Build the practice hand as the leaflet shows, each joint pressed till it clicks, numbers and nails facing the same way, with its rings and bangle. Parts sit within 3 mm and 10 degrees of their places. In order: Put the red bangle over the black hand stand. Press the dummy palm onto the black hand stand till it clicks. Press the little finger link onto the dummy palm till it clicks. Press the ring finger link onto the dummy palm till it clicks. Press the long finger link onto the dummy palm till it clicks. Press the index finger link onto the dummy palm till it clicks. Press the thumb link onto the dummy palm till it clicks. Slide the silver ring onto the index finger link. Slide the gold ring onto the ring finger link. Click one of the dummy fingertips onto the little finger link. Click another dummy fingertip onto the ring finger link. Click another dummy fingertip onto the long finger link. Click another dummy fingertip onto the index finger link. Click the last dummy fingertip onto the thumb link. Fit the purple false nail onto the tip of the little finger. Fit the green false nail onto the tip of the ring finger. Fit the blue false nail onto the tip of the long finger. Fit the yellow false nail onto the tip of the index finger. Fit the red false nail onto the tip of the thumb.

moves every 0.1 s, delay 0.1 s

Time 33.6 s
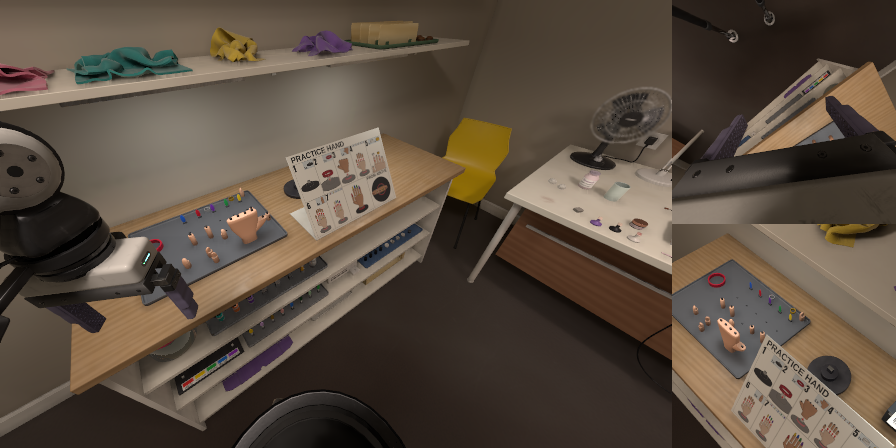C542 R433581291500600500401500486110e419552207

hold
B502499502
B508496506
B517491513
B527487520
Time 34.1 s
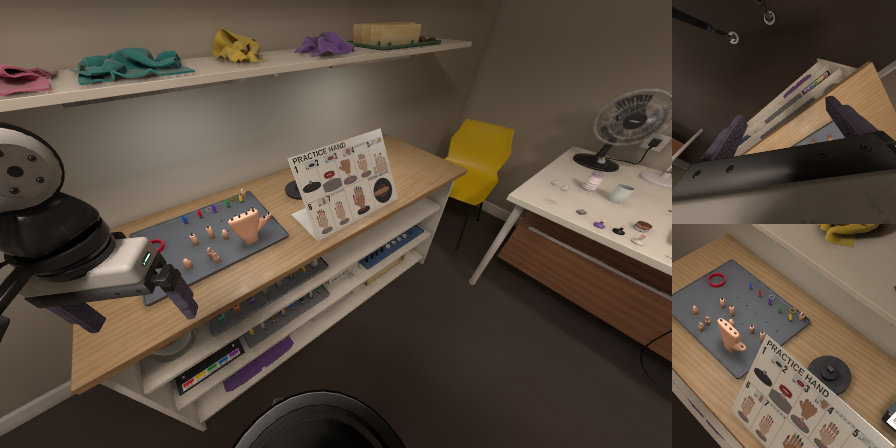C542 R433581291500600500401500486110e419553208

B535483526
B542480532
B549477537
B554475541
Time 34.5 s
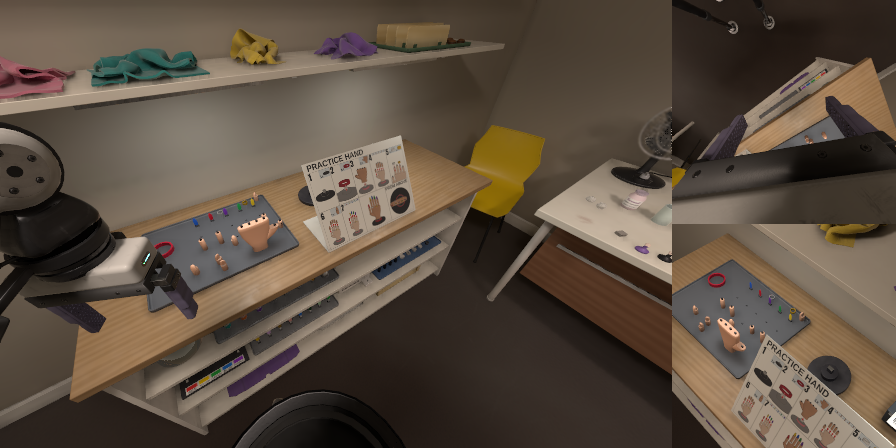C542 R433581291500600500401500486110e419553206

B558473544
B561472546
B564471548
B565470548
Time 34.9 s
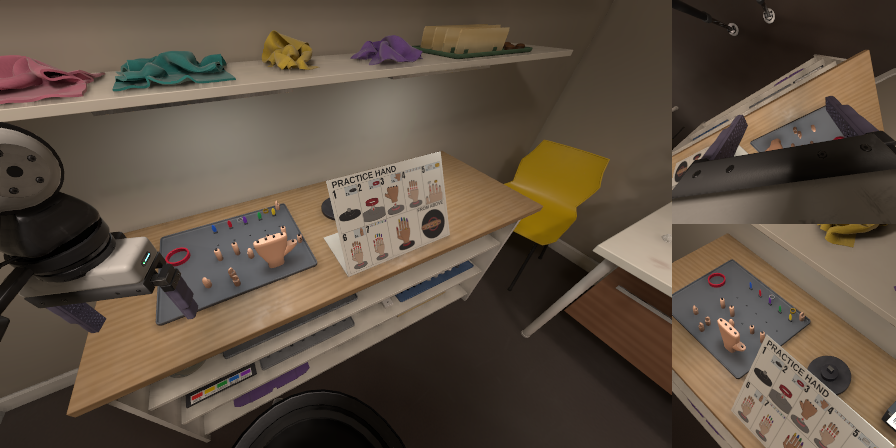C542 R433581291500600500401500486110e418553205

B564471548
B561472546
B558473544
B554475541
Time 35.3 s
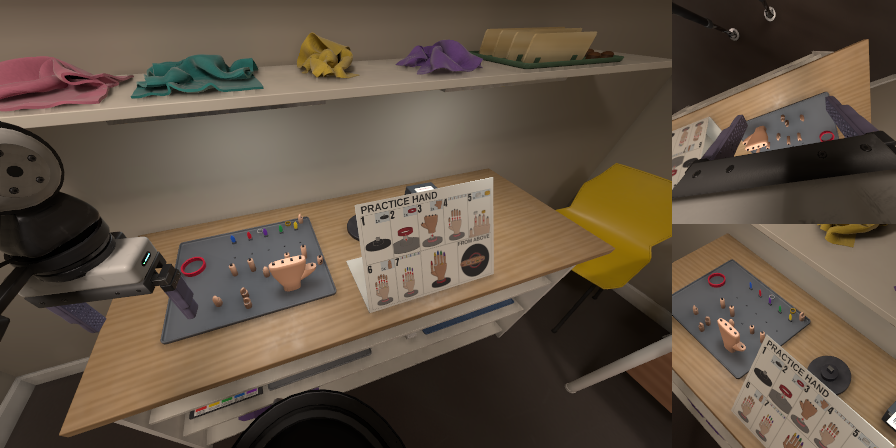C542 R433581291500600500401500486110e419552207

B549477537
B542480532
B534483526
B526487520
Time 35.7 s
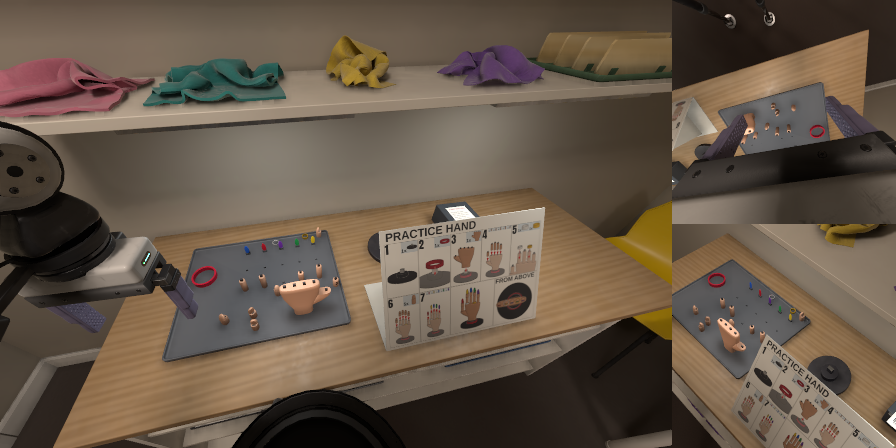C542 R433581291500600500401500486110e419552207

B518491514
B510496507
hold
hold
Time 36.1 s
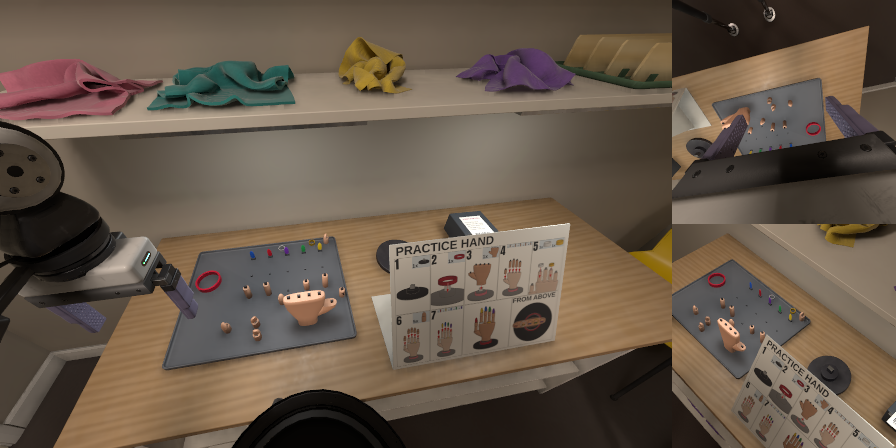C542 R433581291500600500401500486110e419552207

hold
hold
hold
hold
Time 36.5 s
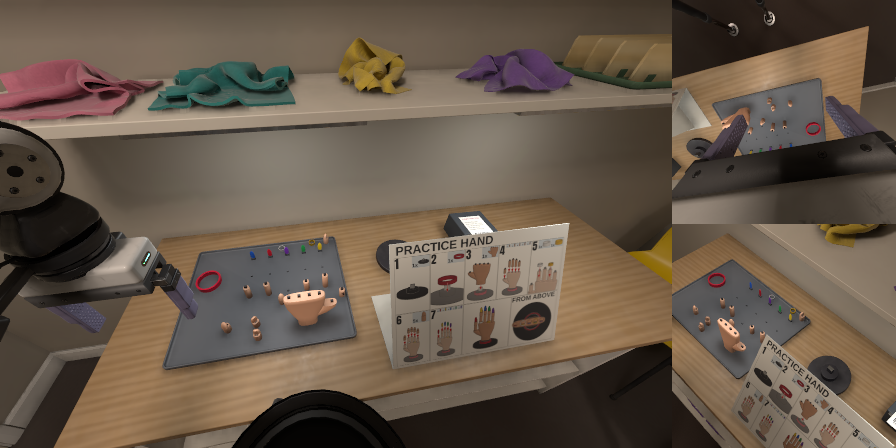C542 R433581291500600500401500486110e419552207

R499501501500499500474
R496509509500497500500
R492518519500493500500
R488528528500490500500
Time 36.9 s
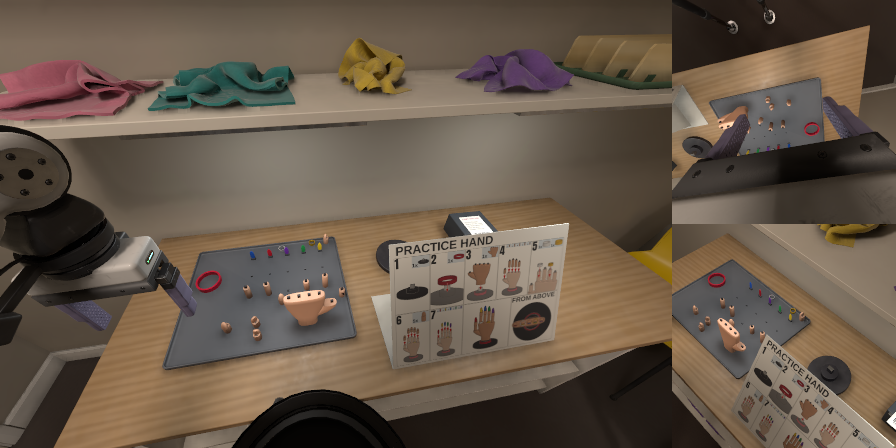C542 R432583294500600500402500482096e419553208

R485534533500488500500
R484537535500487500500e488504526
R484537536501486500500e489504527
R485537536501487501500
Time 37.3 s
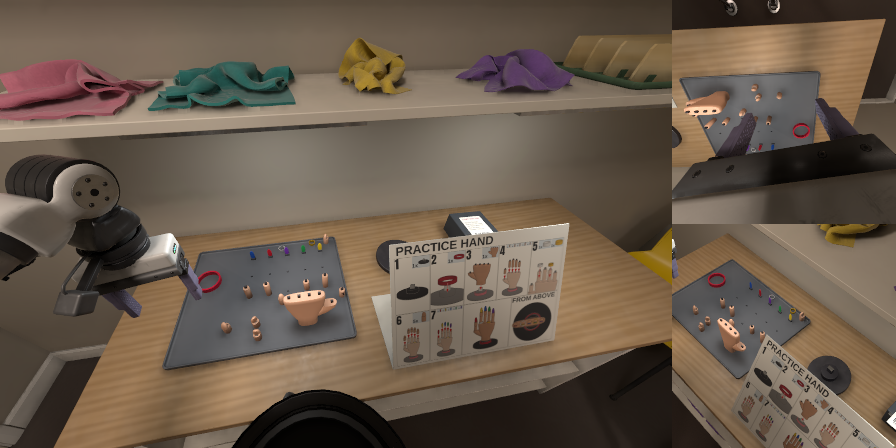C542 R426598307500600499406500465084e414554218

R485537535501487501500
R484537536501486500500
R483537536501486500500
R484538536500487500500
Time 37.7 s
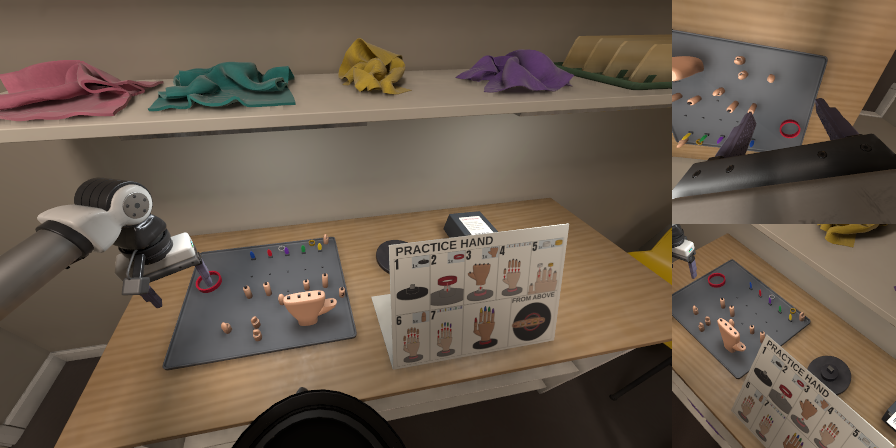C542 R419615324501600500416500445084e408560235

R484538536500487501500
R484537536501487501500
R484537536501486501500
R484537536501486500500
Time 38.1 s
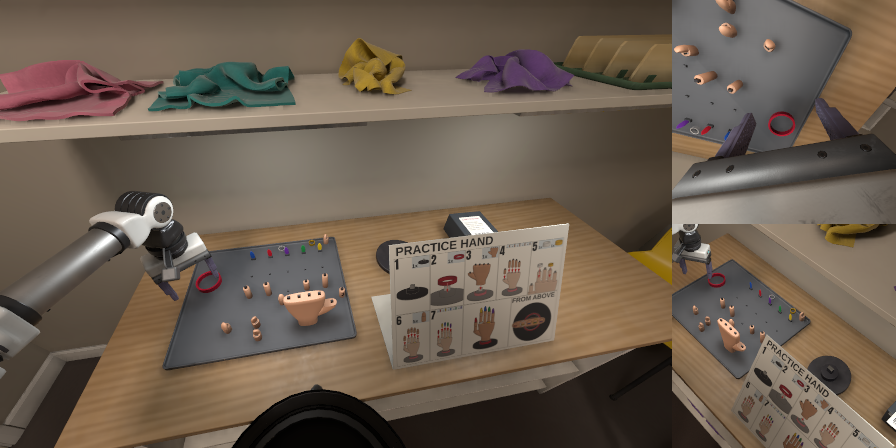C542 R413629337500600499427500432084e406565246

R484536535501487500500
R485531532501491501500
R487526528500494501500
R490520524
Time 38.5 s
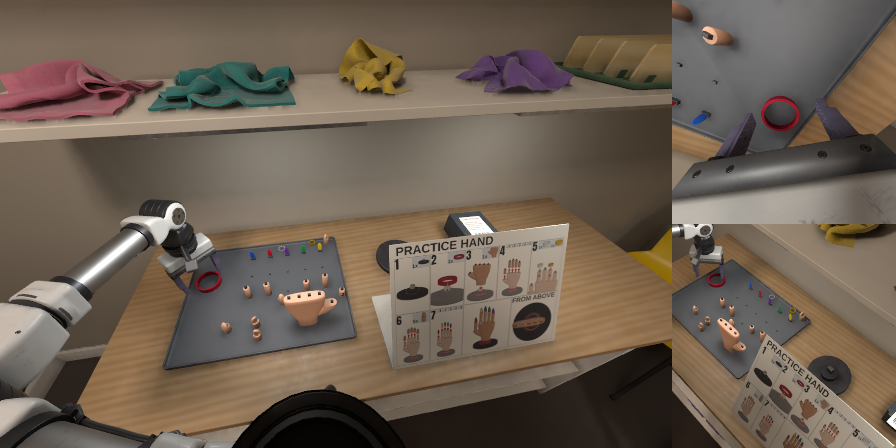C542 R407644351500600499439500421084e407574260

R492515519
R495509511
hold
hold
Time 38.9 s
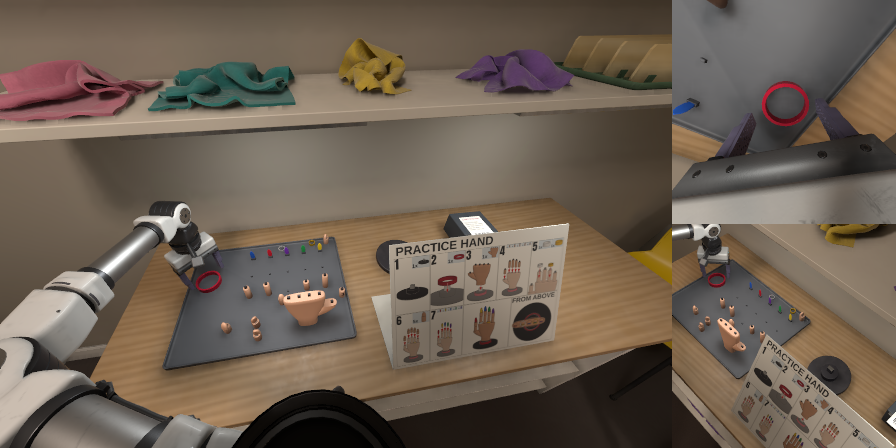C542 R404649358500600499440499420084e408578269

hold
hold
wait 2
R499507499
R498515499
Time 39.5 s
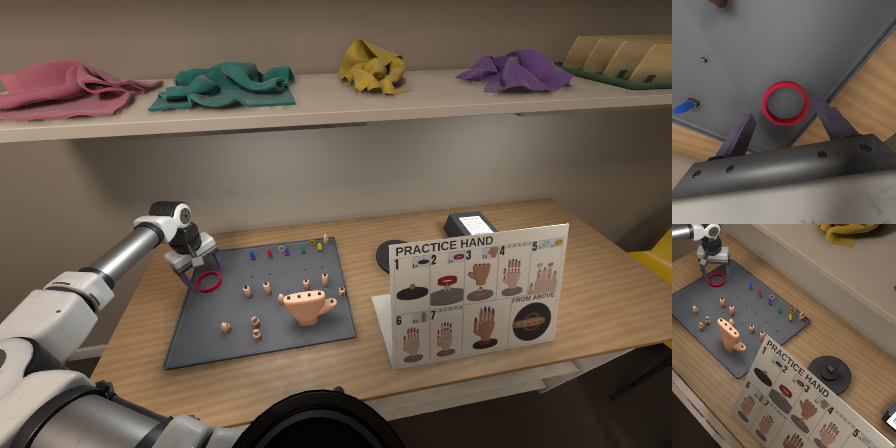C542 R404650358500600500440500420084e408578269

R499518499
R500516500501500500500
R500509500
R500503500
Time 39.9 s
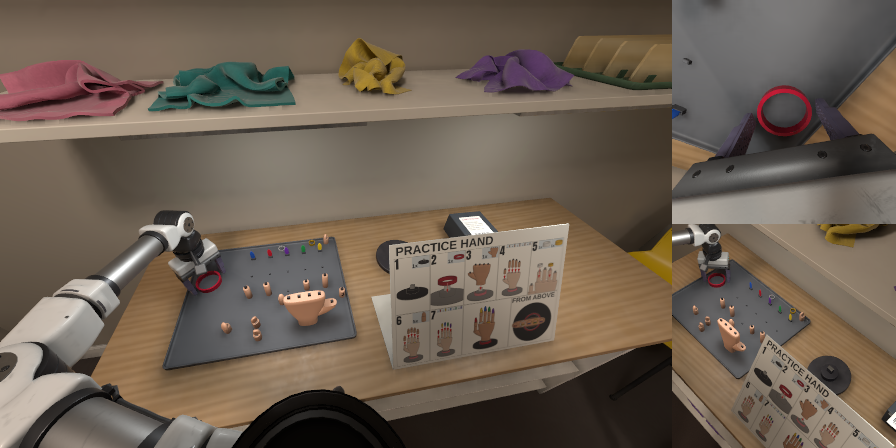C542 R403656358500600500440500420084e408582268

hold
R500500500500500500460
R500500500500500500460
R500500500500500500460
R500500500500500500460
R500500500500500500490
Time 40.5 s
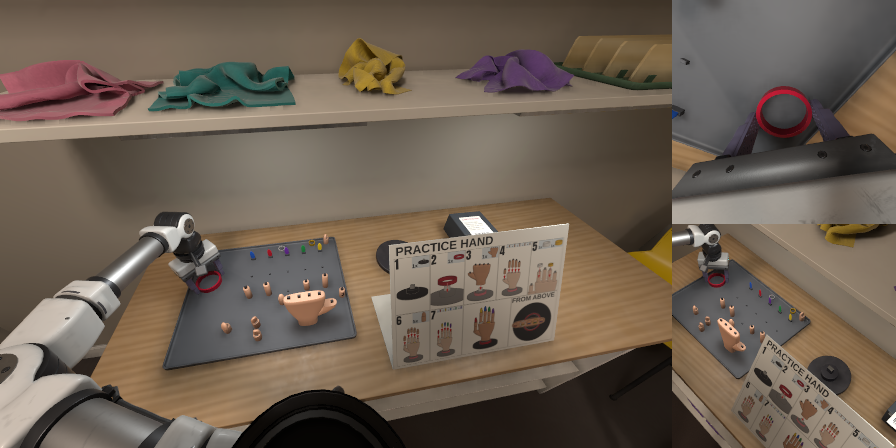C542 R403656358500600500440500420069e408582268

R500500500500500500490
R500500500500500500490
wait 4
R500494500
R500487500
R500477500500498500500
R501469500500497500500
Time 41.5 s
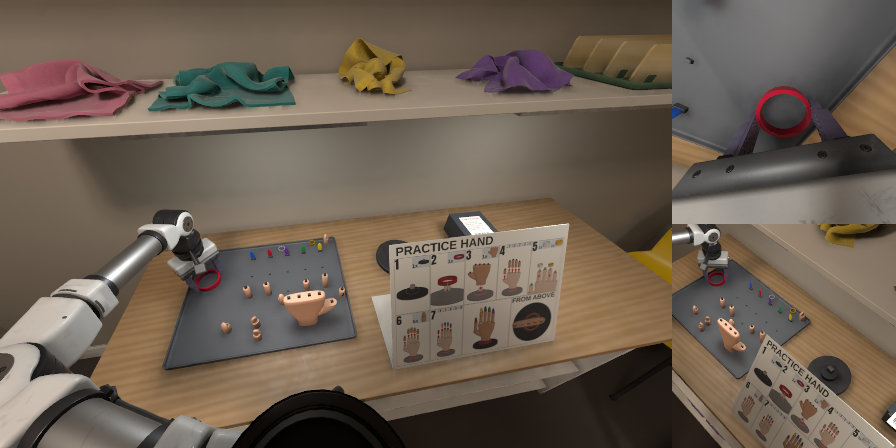C542 R403654358500600501440500420068e408580268

R501457500499495500500
R503450500499492500500
R512449502500490499500
R523456503500489499500
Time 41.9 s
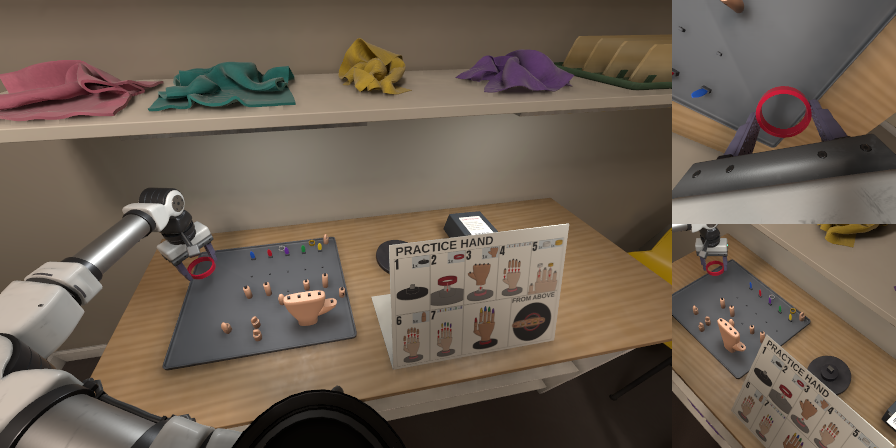C542 R404637358500600500446500416068e408571267

R537475506500490500500
R548494509500490500500
R554505509499491500500
R555508509499491500500
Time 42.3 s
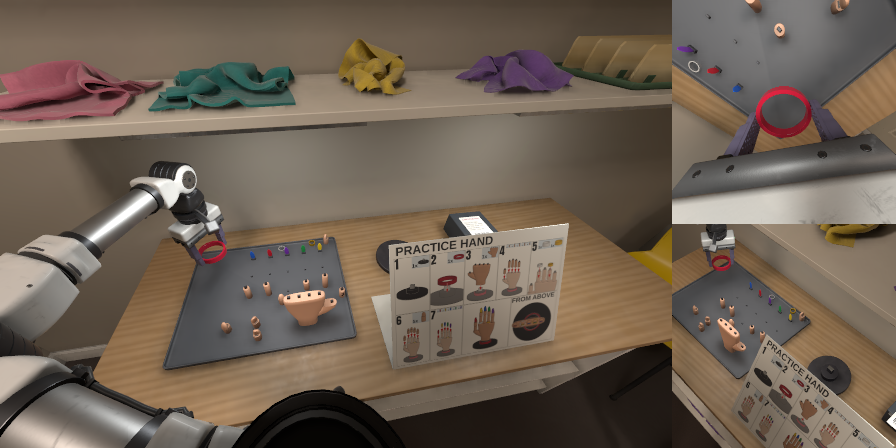C542 R421625361500600500461500408068e410564272

R555509509500491499500
R555510509500492499500
R555510509500492499500
R555509509500491500500
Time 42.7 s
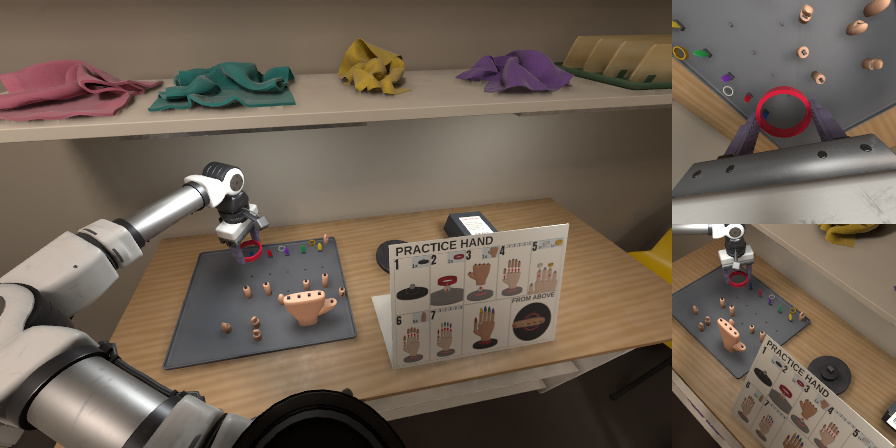C542 R445629364500600500473500404068e414564281

R555508508500491500500
R554509509500492500500
R554509509500492499500
R555509509500491499500
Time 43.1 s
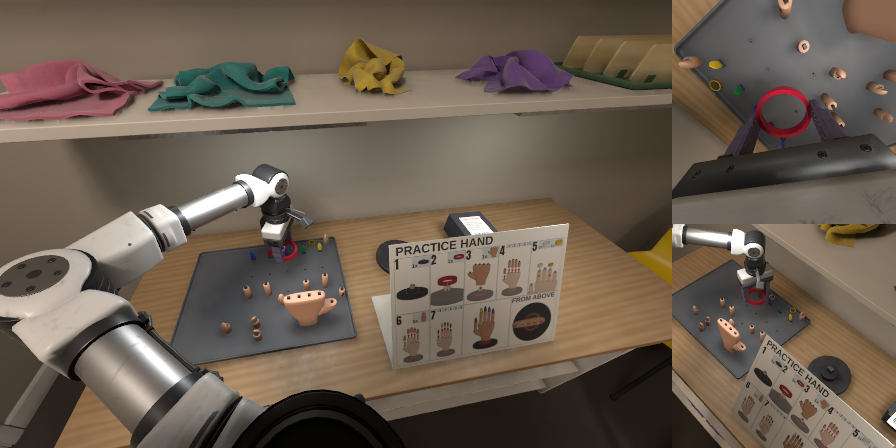C542 R465633367499600500484500401068e419564291

R555509509500491500500
R555509509501492500500
R554509509501492500500
R554508509500491500500
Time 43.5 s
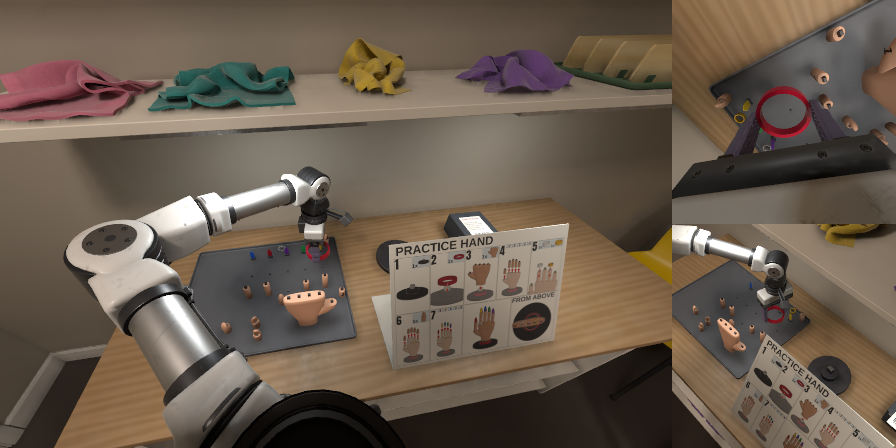C542 R489637371499600500497500400068e428565305

R554508509500491500500e533508532
R554508509500492500500
R549507508500493499500
R544505506500495499500
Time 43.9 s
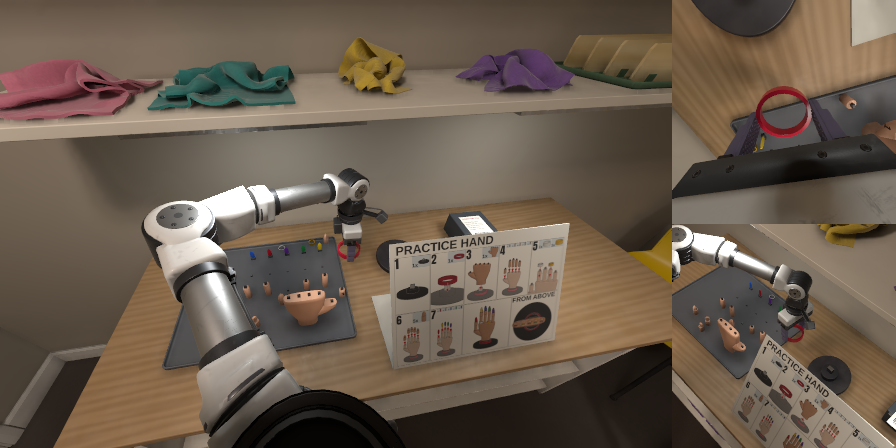C542 R512640375499600499510500400068e443567319

R539502505
R536501505
R535500505501500500500
R536500504
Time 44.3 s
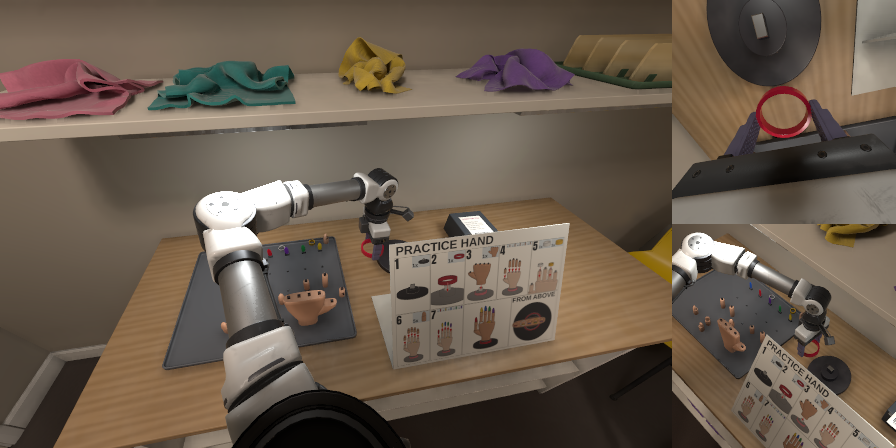C542 R531641377500600499514499401068e458569328

R536500504
R535500504
R531500504
R525500503
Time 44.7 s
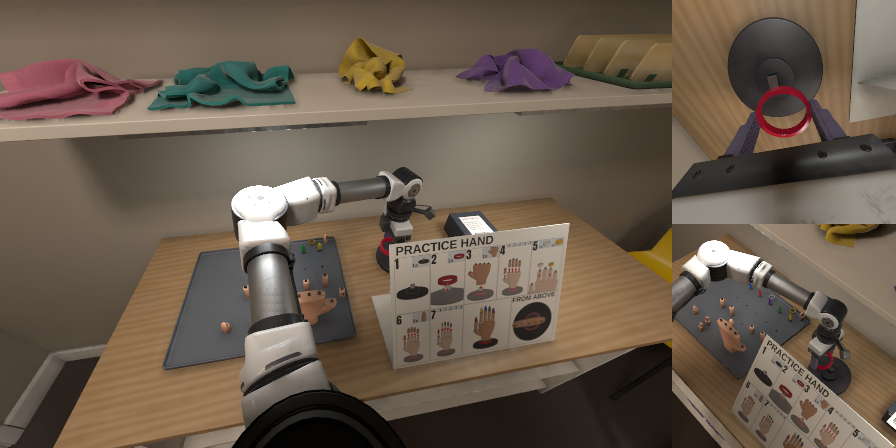C542 R544641379500600500514500401068e468570332

R514500502
hold
hold
hold
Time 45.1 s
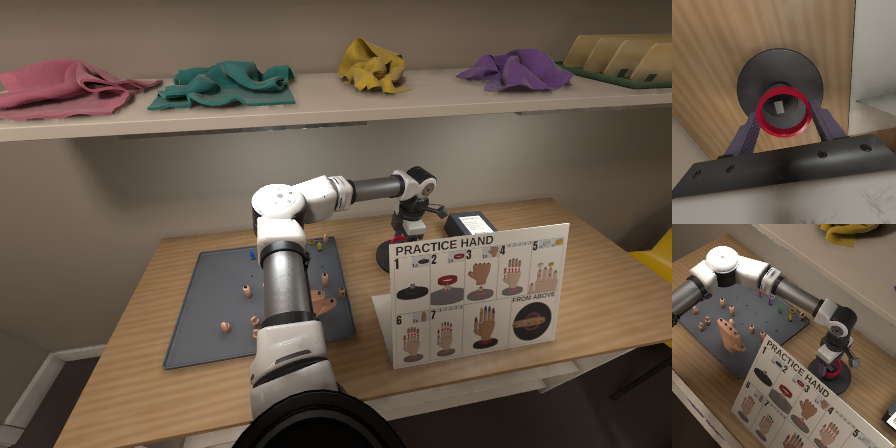C542 R551641380500600500514500401068e474570334

hold
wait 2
R500501500
R500503501500501500500
R500505501
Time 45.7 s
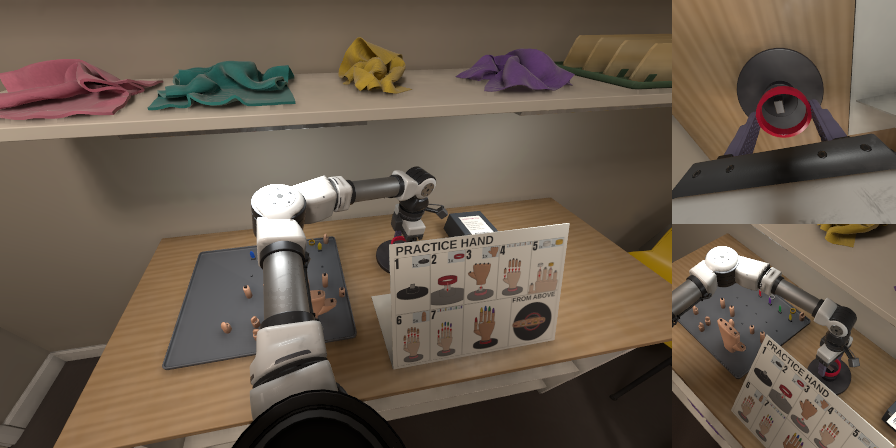C542 R551642380500600500514500401068e474571334

R500506501500501500500
R500506501500501500500
R500506502500501500500
R500506502500501500500
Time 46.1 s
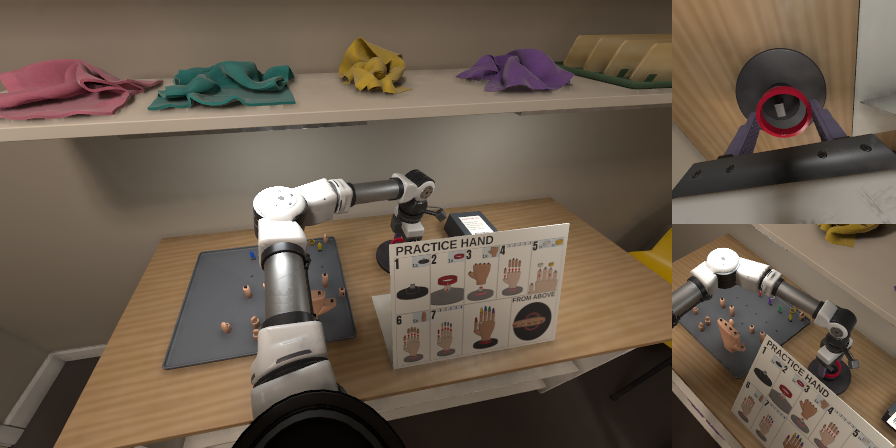C542 R551644380500600500513500401068e474572334

R501506501500502500500
R501505501
R500505501500501500500
R500506501500501500500
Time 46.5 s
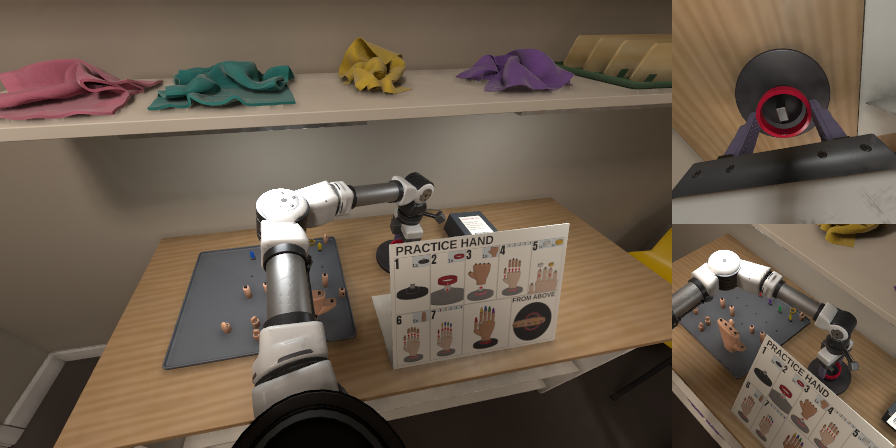C542 R551646381500600500511500401068e475573334

R500506501
R500505501
R500505501
R500506500
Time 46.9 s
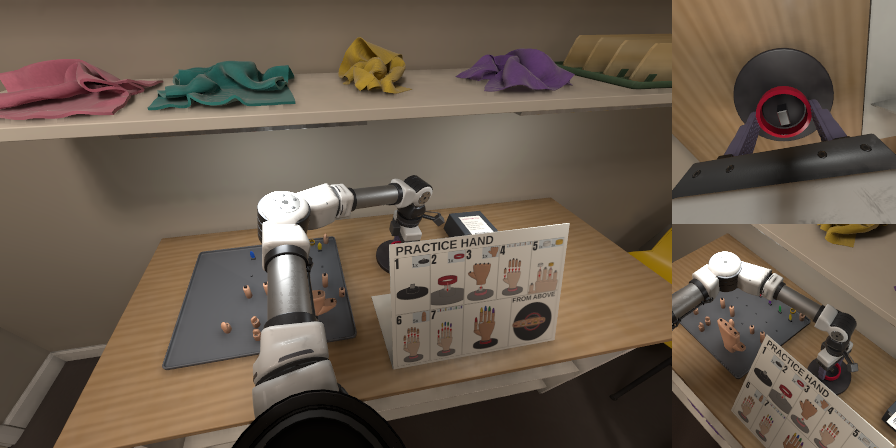C542 R551649381500600500510500400068e475575334

R500506500
R500506500
R500506500
R500506500
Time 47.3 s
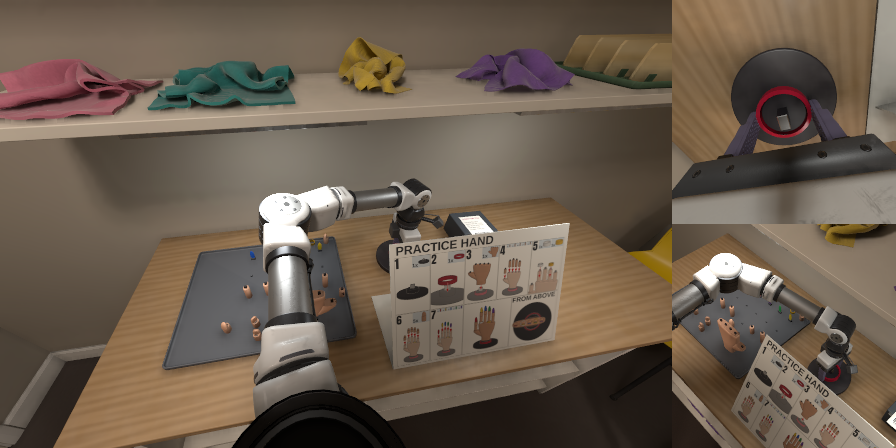C542 R551651381500600500510500400068e475576335

R500506500
R501506500
R501504500
R500500500
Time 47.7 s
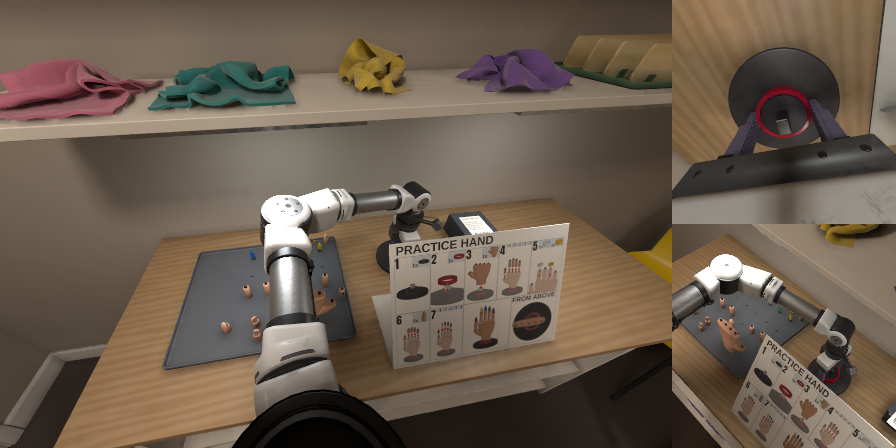C542 R551653381499600500510500400068e476577335

hold
hold
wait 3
R501500499500500500516
hold
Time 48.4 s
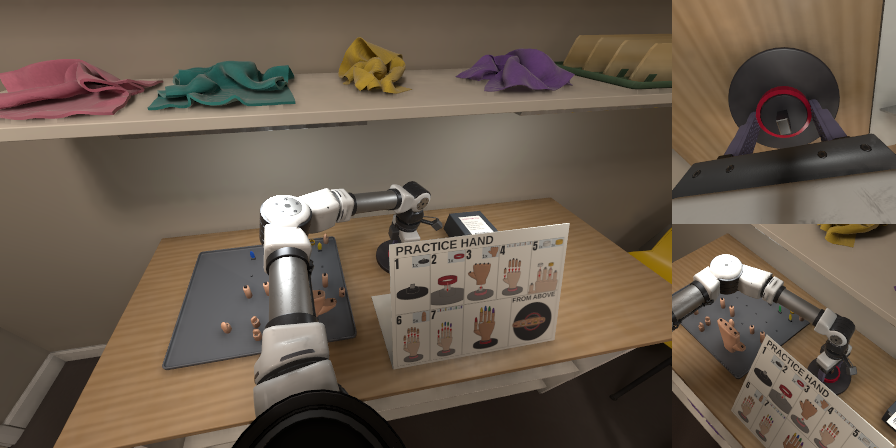C542 R551653381500600500510500400068e476577335

hold
hold
hold
hold
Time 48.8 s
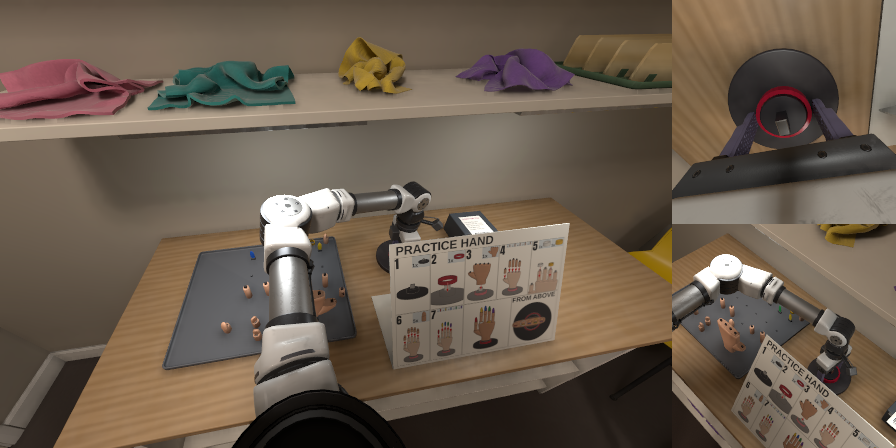C542 R551653381500600500510500400084e476577335

R500495500
R500483500
R498473499500499500500
R493472497500494500500
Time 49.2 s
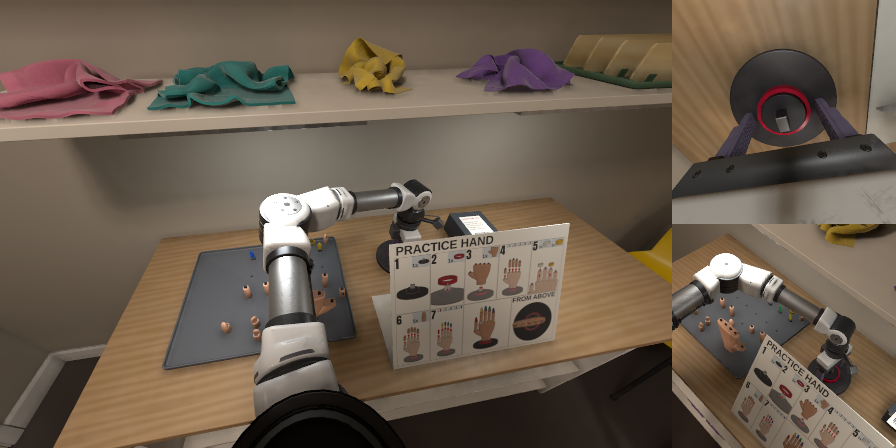C542 R551650381500600500510500400084e475575334

R487477494500486500500
R479486490500475500500
R474493486499467500460
R472495483499464500500
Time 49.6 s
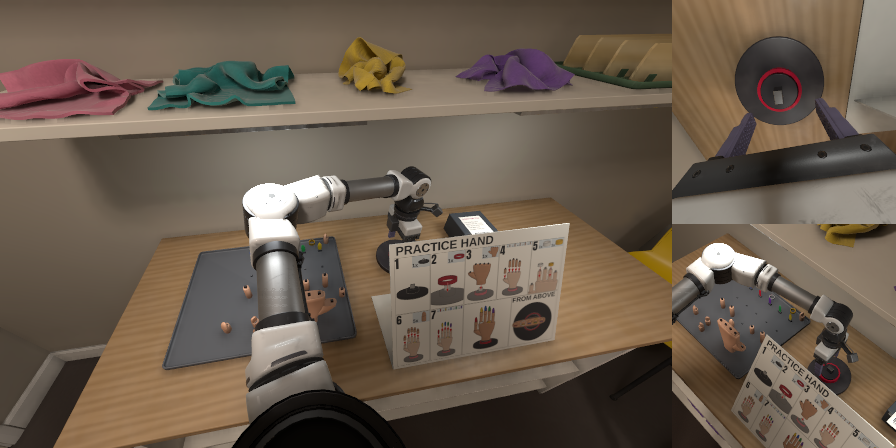C542 R545640378500600500536500407084e466568331

R472495482499464500500
R473493481500464500500
R474492481500463500500
R475491480499463500500
